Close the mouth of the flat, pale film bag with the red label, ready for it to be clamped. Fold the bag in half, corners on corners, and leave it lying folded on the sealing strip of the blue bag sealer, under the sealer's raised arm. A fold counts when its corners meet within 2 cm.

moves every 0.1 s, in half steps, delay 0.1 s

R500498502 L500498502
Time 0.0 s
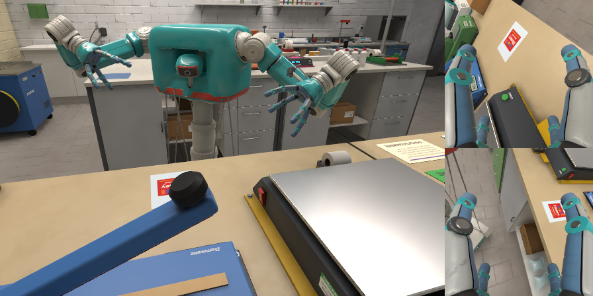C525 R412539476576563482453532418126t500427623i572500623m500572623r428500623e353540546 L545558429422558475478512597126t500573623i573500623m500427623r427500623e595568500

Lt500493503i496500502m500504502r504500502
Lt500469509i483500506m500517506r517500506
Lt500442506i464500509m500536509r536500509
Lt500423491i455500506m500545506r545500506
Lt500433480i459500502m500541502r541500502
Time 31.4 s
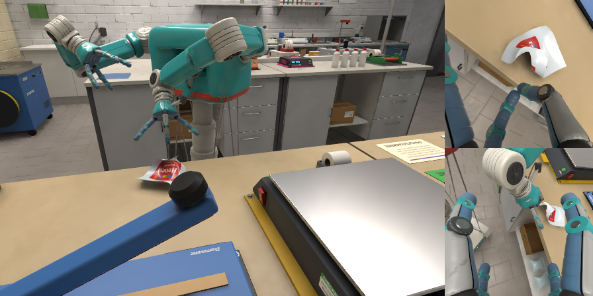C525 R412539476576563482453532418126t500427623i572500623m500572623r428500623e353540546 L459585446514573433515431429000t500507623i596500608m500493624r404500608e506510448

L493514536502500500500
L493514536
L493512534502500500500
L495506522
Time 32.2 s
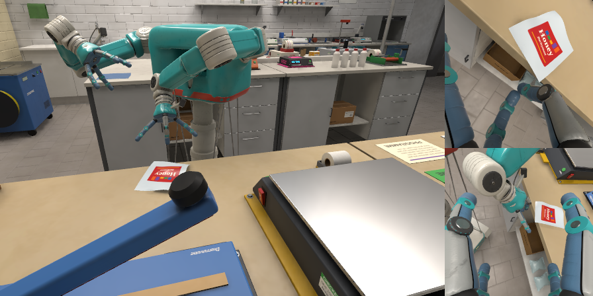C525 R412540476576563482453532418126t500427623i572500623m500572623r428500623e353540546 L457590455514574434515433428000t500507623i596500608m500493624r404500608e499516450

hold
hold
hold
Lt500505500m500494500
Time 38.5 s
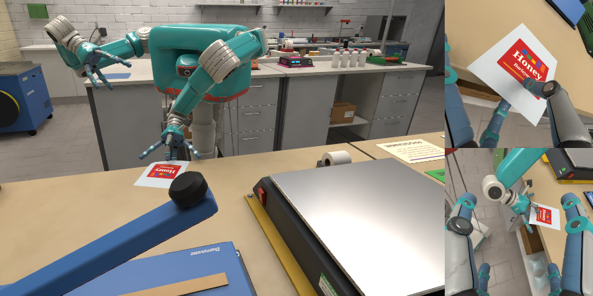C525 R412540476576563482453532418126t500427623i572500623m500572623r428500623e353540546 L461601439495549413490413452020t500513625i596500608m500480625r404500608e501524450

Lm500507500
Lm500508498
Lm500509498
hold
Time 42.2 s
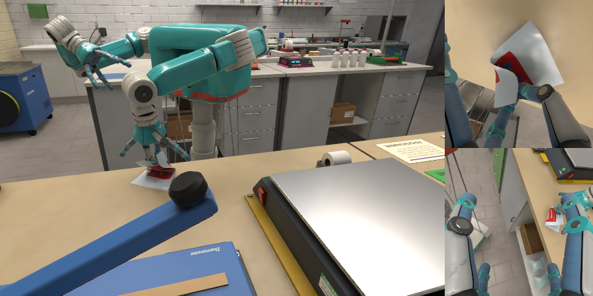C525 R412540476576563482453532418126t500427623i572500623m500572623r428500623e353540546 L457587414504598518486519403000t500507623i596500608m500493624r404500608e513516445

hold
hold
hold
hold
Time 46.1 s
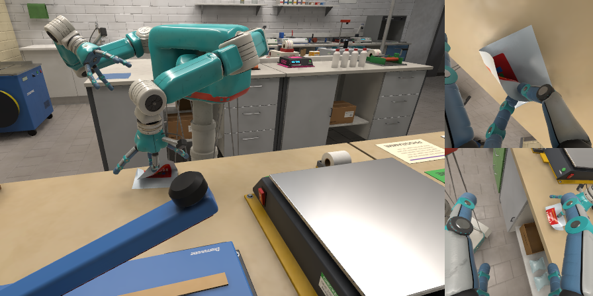C525 R412540476576563482453532418126t500427623i572500623m500572623r428500623e353540546 L456591410491598519544521413000t500507623i596500608m500493624r404500608e515519444

L502514492
L500514492
L500512492
L500508496
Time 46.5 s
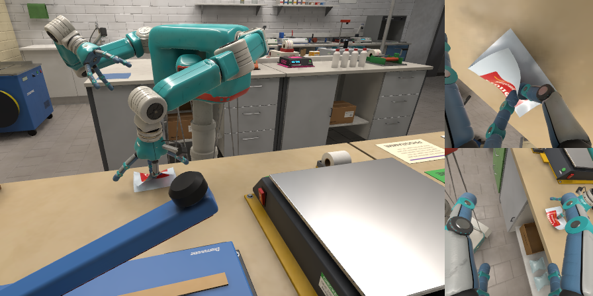C525 R412540476576563482453532418126t500427623i572500623m500572623r428500623e353540546 L456595408491597520544522413000t500507623i596500608m500493624r404500608e512522445

hold
hold
hold
hold
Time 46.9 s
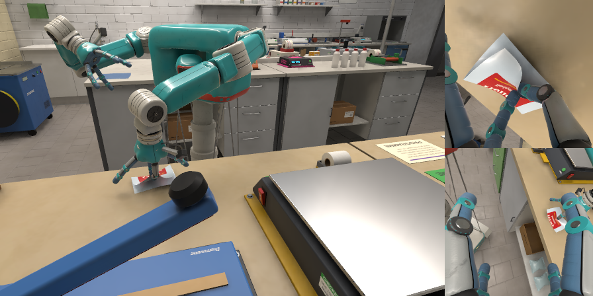C525 R412540476576563482453532418126t500427623i572500623m500572623r428500623e353540546 L456596407491598520544522413000t500507623i596500608m500493624r404500608e511524446

hold
hold
hold
L500496510500502500500
L497498520500504500500
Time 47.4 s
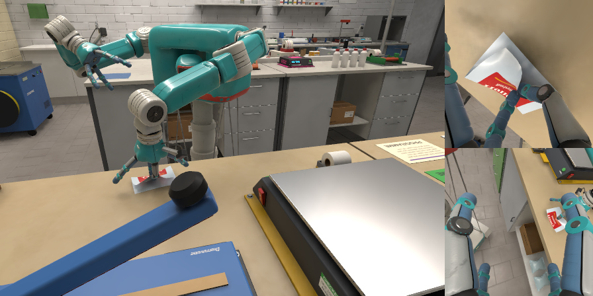C525 R412540476576563482453532418126t500427623i572500623m500572623r428500623e353540546 L456596407491598520544522413000t500507623i596500608m500493624r404500608e511524446

L495498524500506500500
L495498524
L495498524500504500500
L495498524500504500500
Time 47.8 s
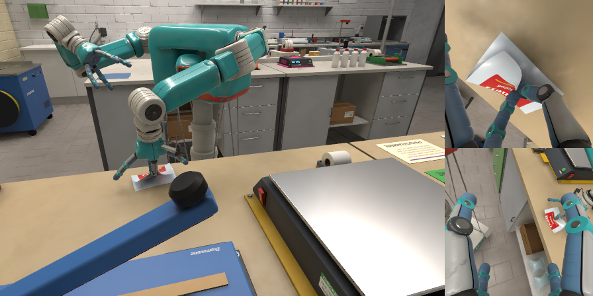C525 R412540476576563482453532418126t500427623i572500623m500572623r428500623e353540546 L455596412491598520541522412000t500507623i596500608m500493624r404500608e513522445

L497498516
L500496506500502500500
hold
hold
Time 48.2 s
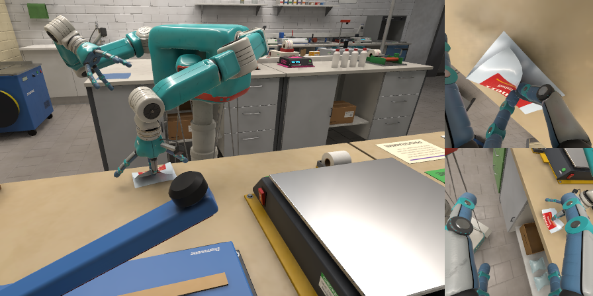C525 R412540476576563482453532418126t500427623i572500623m500572623r428500623e353540546 L454596415492598521539522411000t500507623i596500608m500493623r404500608e514521445

hold
L502498502
hold
hold
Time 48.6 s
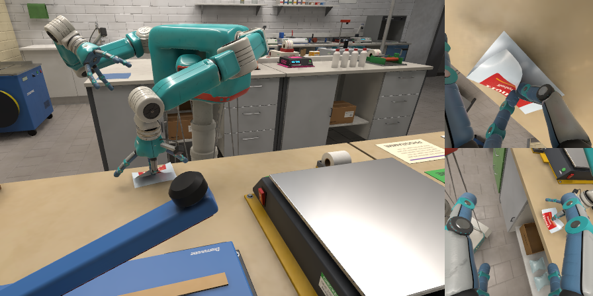C525 R412540476576563482453532418126t500427623i572500623m500572623r428500623e353540546 L454596415492598521539522411000t500507623i596500608m500493623r404500608e514521445

hold
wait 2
L500496510500502500500
L497496520500504502500
L497496524502506502500
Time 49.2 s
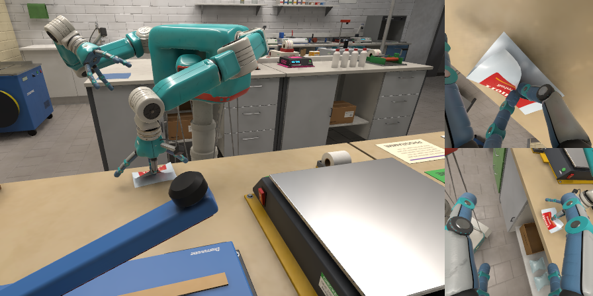C525 R412540476576563482453532418126t500427623i572500623m500572623r428500623e353540546 L454596415492597521539522411000t500507623i596500608m500493623r404500608e514521445

L497496524502506500500
L497498524502506500500
L497498524
L497496524502504502500e502490498
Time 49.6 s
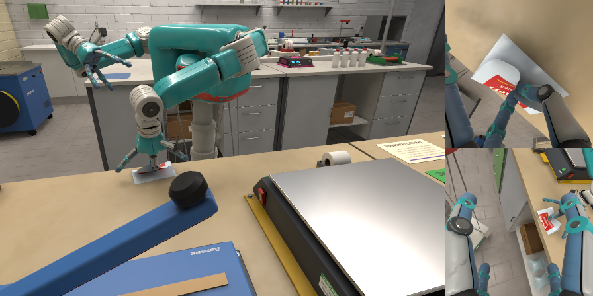C525 R412540476576563482453532418126t500427623i572500623m500572623r428500623e353540546 L453596420492597522534524409000t500507623i596500608m500493624r404500608e516520444

L497496524502506502500
L497498524502506500500
L497498524502506500500
hold
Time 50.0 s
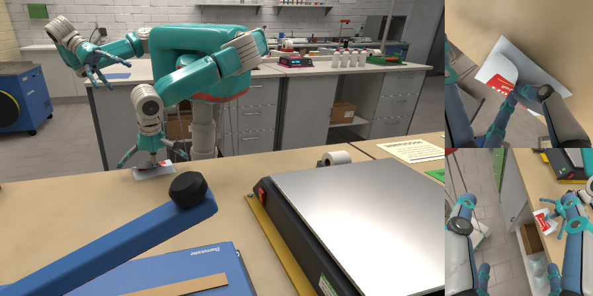C525 R412540476576563482453532418126t500427623i572500623m500572623r428500623e353540546 L452596426493597524531525408000t500507623i596500608m500493624r404500608e517518444

L500496506
hold
hold
hold
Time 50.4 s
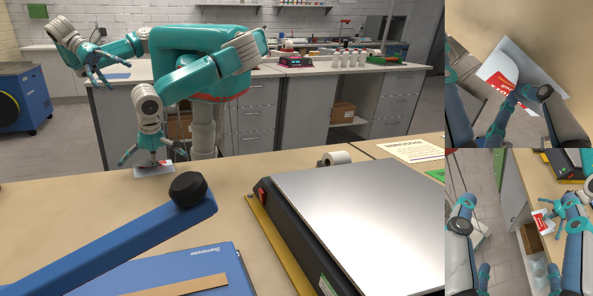C525 R412540476576563482453532418126t500427623i572500623m500572623r428500623e353540546 L452596427493597524530526408000t500507623i596500608m500493624r404500608e517518444

hold
hold
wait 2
Lt500502500m500498500
Lt500508499m500494500
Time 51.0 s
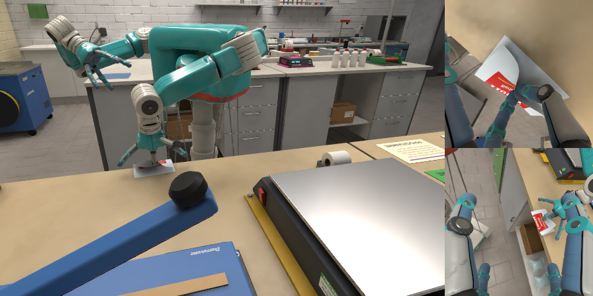C525 R412540476576563482453532418126t500427623i572500623m500572623r428500623e353540546 L452596427493597525530526408000t500507623i596500608m500493623r404500608e517518444

Lt500508499
Lt500509499m500494500
Lt500511500m500494500
Lt500513501m500494500
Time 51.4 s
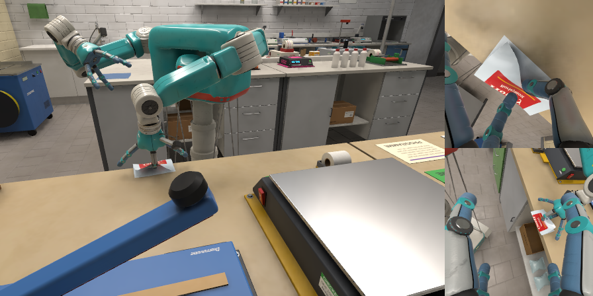C525 R412540476576563482453532418126t500427623i572500623m500572623r428500623e353540546 L452596427493597525530526408015t500516622i596500608m500487623r404500608e517518444

Lt500514501m500494500
Lt500514500m500494499
Lt500510500m500493499
Lm500492500
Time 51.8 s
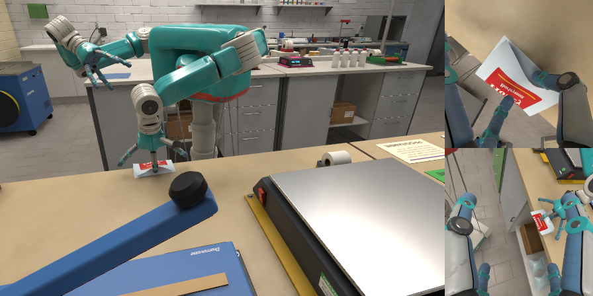C525 R412540476576563482453532418126t500427623i572500623m500572623r428500623e353540546 L452596427493597525530526408039t500533623i596500608m500481623r404500608e517518444

Lm500492501
hold
hold
hold
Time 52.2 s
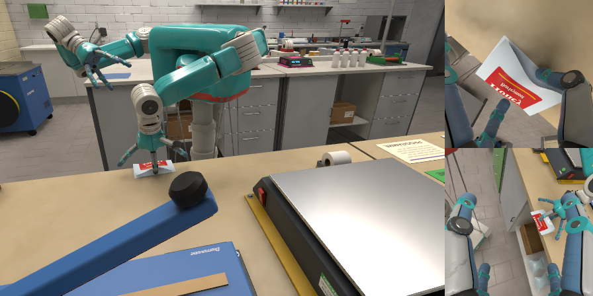C525 R412540476576563482453532418126t500427623i572500623m500572623r428500623e353540546 L452596427493597525530526408050t500536623i596500608m500473623r404500608e517518444

L505490486496502500500
L509482474490502498500
L507468482480504493500
L502456500472506491500
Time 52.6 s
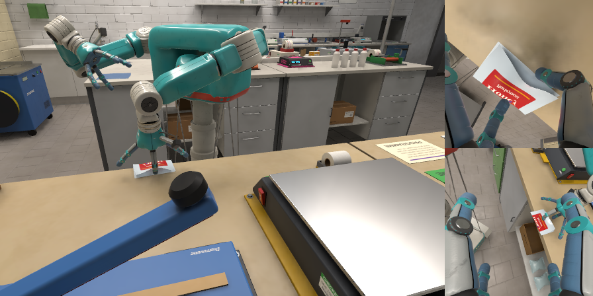C525 R412540476576563482453532418126t500427623i572500623m500572623r428500623e353540546 L453594423494598520529521406051t500537623i596500608m500472623r404500608e517517444

L497458514466508493500
L497472520466510493500
L497488526466512493500
L497498530466512493500
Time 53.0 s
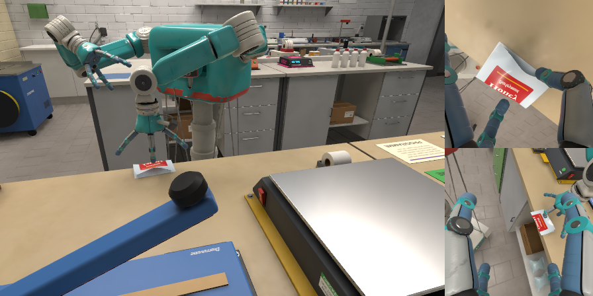C525 R412539476576563482453532418126t500427623i572500623m500572623r428500623e353540546 L452587425501600496523496403051t500537623i596500608m500472623r404500608e517506445

L495500534466512495500
L495500534466512495500
L495502534466512495500
L497504532466512495500
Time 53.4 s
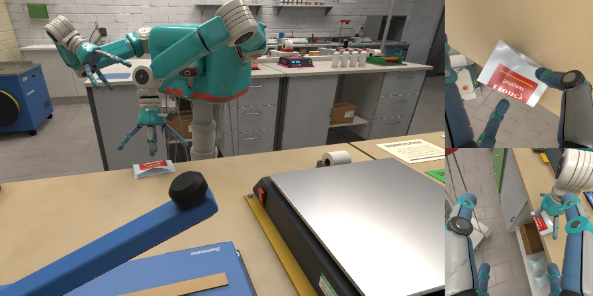C525 R412540476576563482453532418126t500427623i572500623m500572623r428500623e353540546 L451587431503596471513470405051t500537623i596500608m500472623r404500608e513499447

L497504532466512495500
L497502534466512495500
L495502534466512495500
L495506532466512495500
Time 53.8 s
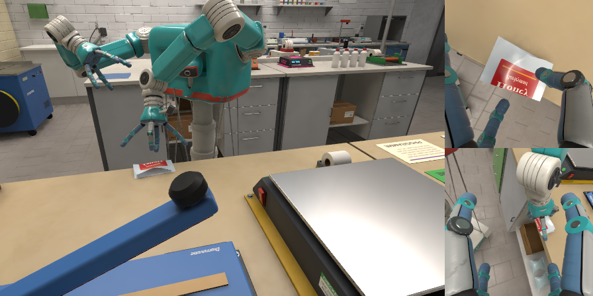C525 R412540476576563482453532418126t500427623i572500623m500572623r428500623e353540546 L450588438503585447503447415051t500537623i596500608m500472623r404500608e504496451

L497514528466512495500
L499524524466512497500
L501540522466510497500
L501550516466510499500e457576514
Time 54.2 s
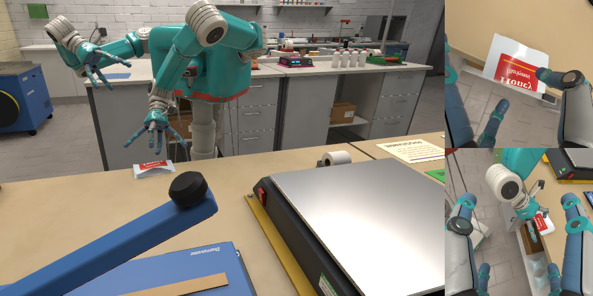C525 R412540476576563482453532418126t500427623i572500623m500572623r428500623e353540546 L449593443499569428494428431051t500537623i596500608m500472623r404500608e492500456

L502546504470508499500e472576509
Re500500502 L502534492476506501500e486564505
L499514480482504501500e502542496
L499500472488502500500e512524490
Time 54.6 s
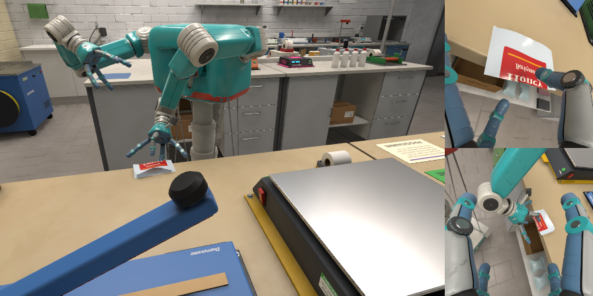C525 R412539476576563482453532418126t500427623i572500623m500572623r428500623e353540546 L449601442495553415491415448051t500537623i596500608m500472623r404500608e485514459

L499492470492500500500e510506492
L501492476494500500500e502498498
L500496488e500498500
Le500500500
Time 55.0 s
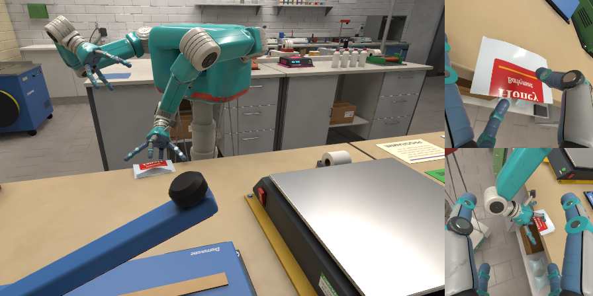C525 R412540476576563482453532418126t500427623i572500623m500572623r428500623e353540546 L449601436495548412490412453051t500537623i596500608m500472623r404500608e487517458

hold
hold
L500492500498500502500
L502488498
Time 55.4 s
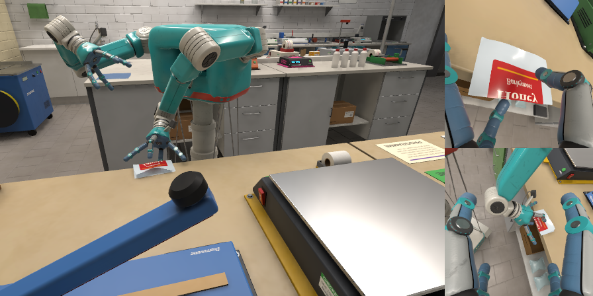C525 R412540476576563482453532418126t500427623i572500623m500572623r428500623e353540546 L449601436495548412490412453051t500537623i596500608m500472623r404500608e487517458

L502490498498500500500
hold
hold
hold
Lt500488501m500506501
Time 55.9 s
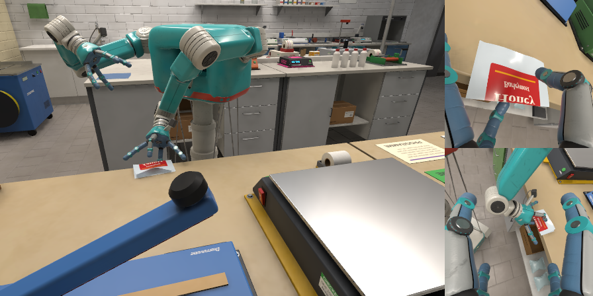C525 R412540476576563482453532418126t500427623i572500623m500572623r428500623e353540546 L449599436495547412490412454051t500537623i596500608m500472623r404500608e487516457

Lt500492503
Lt500492503m500506501
Lt500492502m500506501
Lt500489501m500506501
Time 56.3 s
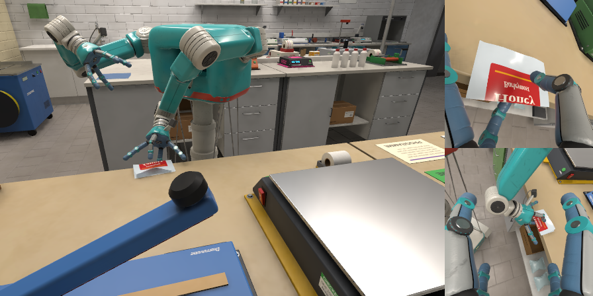C525 R412540476576563482453532418126t500427623i572500623m500572623r428500623e353540546 L449599436495547412490412454038t500528626i596500608m500477624r404500608e487516457

Lt500487499m500506501
Lt500484496m500506500
Lm500508499
Lt500493498m500509498
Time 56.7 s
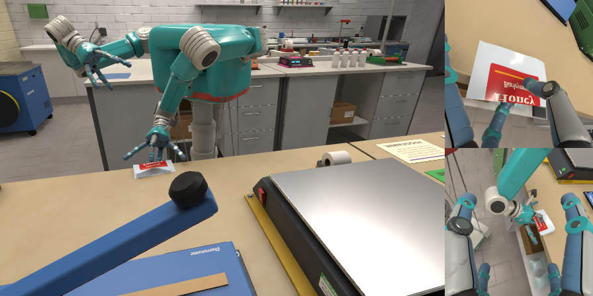C525 R412540476576563482453532418126t500427623i572500623m500572623r428500623e353540546 L449599436495547412490412454017t500514625i596500608m500483626r404500608e487516457

Lm500508498
hold
Lm500504499
Lm500506498
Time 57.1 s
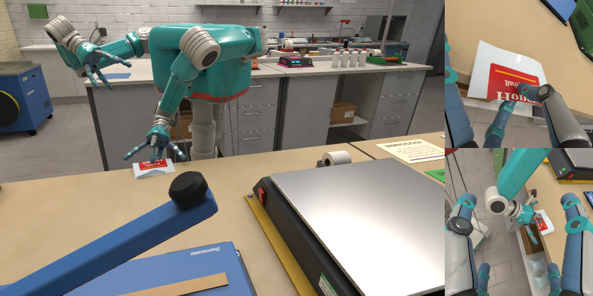C525 R412540476576563482453532418126t500427623i572500623m500572623r428500623e353540546 L449599436495547412490412454002t500507623i596500608m500491624r404500608e487516457

L502488498498500502500m500507497
L502474492m500507496
L505464484498502504500m500504497
L507458478498502504500m500501499
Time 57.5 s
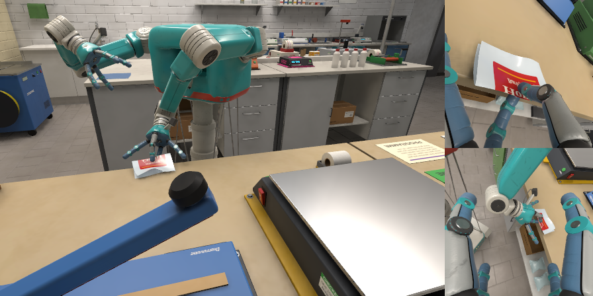C525 R412540476576563482453532418126t500427623i572500623m500572623r428500623e353540546 L449597435495546411491411454000t500508624i596500608m500494623r404500608e488514457

L509454474498502504500m500499500
L509448470498504504500
L511448468498504506500
L513448468498502506500e530456491
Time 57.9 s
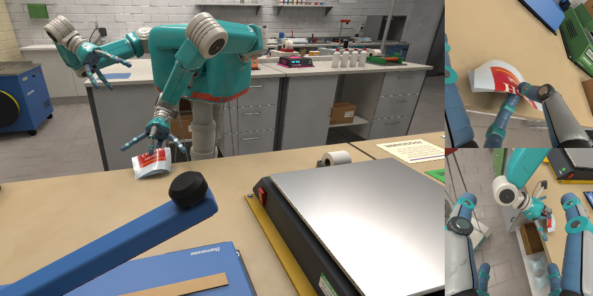C525 R412540476576563482453532418126t500427623i572500623m500572623r428500623e353540546 L450588429491545411493411456000t500507624i596500608m500494623r404500608e493506454

L509462476498502504500e522466495
L504482490e510484498
hold
hold
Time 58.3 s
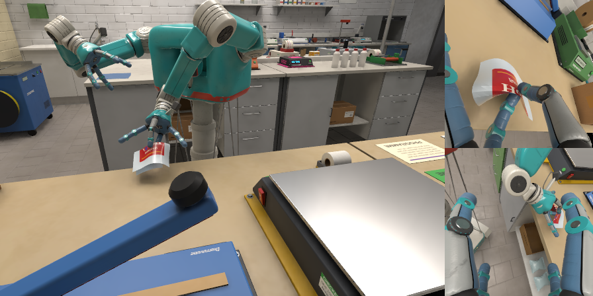C525 R412540476576563482453532418126t500427623i572500623m500572623r428500623e353540546 L452581424488543411495410457000t500507624i596500608m500493623r404500608e498499453

L502496502
hold
hold
hold
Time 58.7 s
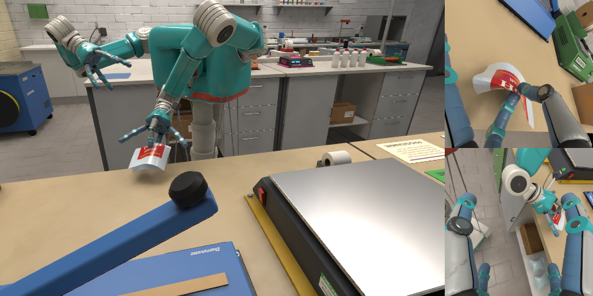C525 R412539476576563482453532418126t500427623i572500623m500572623r428500623e353540546 L452581424489543411495410457000t500507624i596500608m500493623r404500608e498499453

hold
hold
hold
hold
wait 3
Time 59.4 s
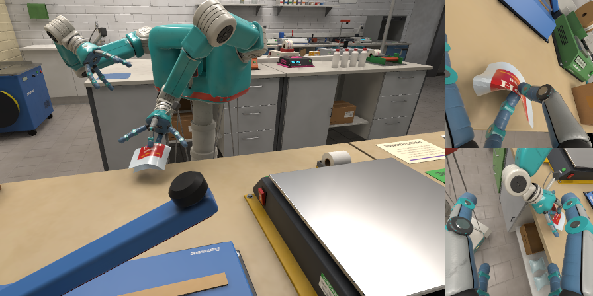C525 R412540476576563482453532418126t500427623i572500623m500572623r428500623e353540546 L452581424489543411495410457000t500507624i596500608m500493623r404500608e498499453

hold
hold
hold
hold
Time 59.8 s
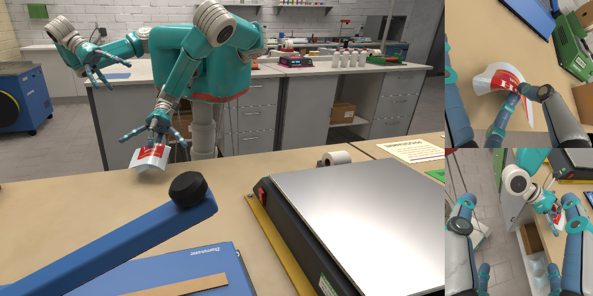C525 R412540476576563482453532418126t500427623i572500623m500572623r428500623e353540546 L452581424489543411495410457000t500507624i596500608m500493623r404500608e498499453

L513478472
L526458445498500500500
L533450435
L532450437496500502500e565478483
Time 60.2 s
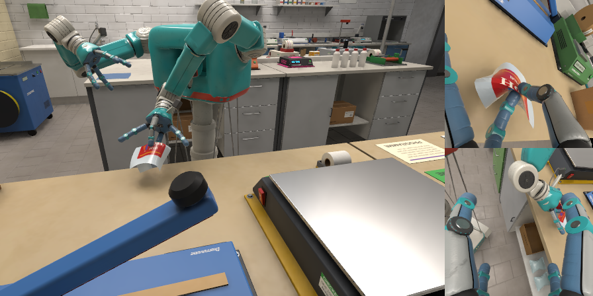C525 R412540476576563482453532418126t500427623i572500623m500572623r428500623e353540546 L455577418489543410495410458000t500507624i596500608m500493623r404500608e503496452

L533452435e569484483
L533456431496500500500e558482490
L533462429e546482496
L533472427496500500500e540490496
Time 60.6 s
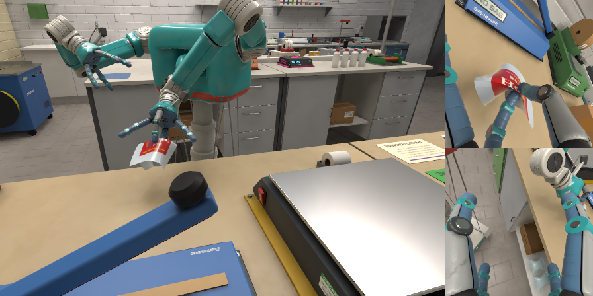C525 R412540476576563482453532418126t500427623i572500623m500572623r428500623e353540546 L462567403489541409495409460000t500507624i596500608m500493623r404500608e516491449

L535480425496500502500e536500493
L535488423496500502500e540514490
L535490423496498500500e543524488
L535490423496498500500
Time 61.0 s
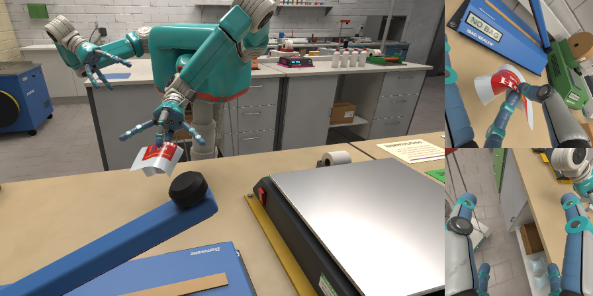C525 R412539476576563482453532418126t500427623i572500623m500572623r428500623e353540546 L469563387489538408496408462000t500507624i596500608m500493623r404500608e525491447

L533488423496500502500
L533488423496500502500
L535488423496498502500
L533490427496498500500e504516496
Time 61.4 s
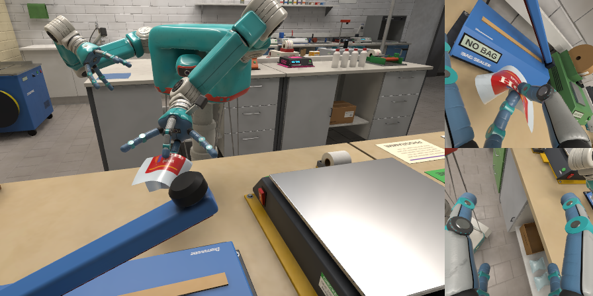C525 R412540476576563482453532418126t500427623i572500623m500572623r428500623e353540546 L476561370489536407496407464000t500507624i596500608m500493623r404500608e531495445

L520492457496500500500e498510498
L506496488
L502496502
hold
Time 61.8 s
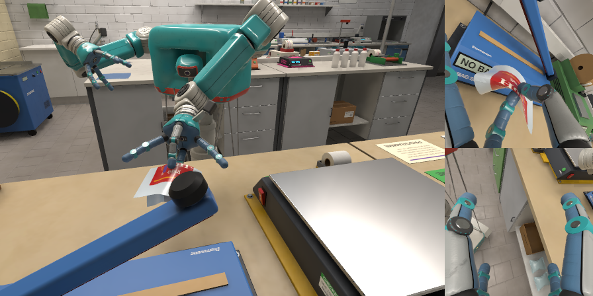C525 R412540476576563482453532418126t500427623i572500623m500572623r428500623e353540546 L480561359490534406496406467000t500507624i596500608m500493623r404500608e532498445

hold
hold
hold
R502500502
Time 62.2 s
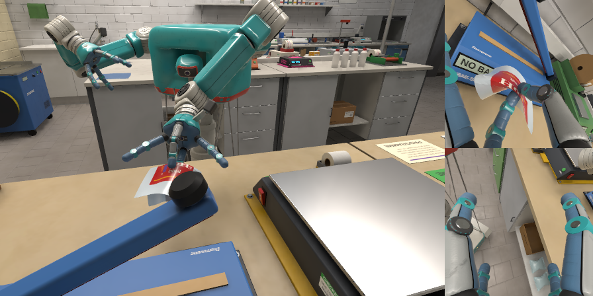C525 R412540476576563482453532418126t500427623i572500623m500572623r428500623e353540546 L480560359490534406496406467000t500507624i596500608m500493623r404500608e532498445

R502504502
R502508502e502516500 L500496502e502502502
R502512502e502522498 Le504506502
R500518502e500524498 L502496502e506508502
